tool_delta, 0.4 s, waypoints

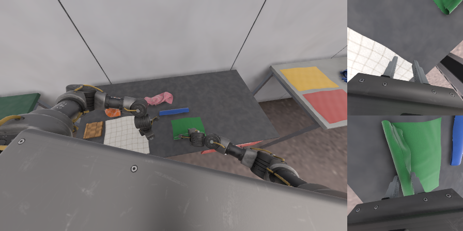R 118 798 292, -6 90 43, -14 -44 89, 31. L -160 742 273, 0 100 0, 50 0 -86, 40. Base. Head 12 60. Camera 1623, 0 87 50, 100 0 0

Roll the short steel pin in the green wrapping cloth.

R500504501517500501494 L500500500 B500500500
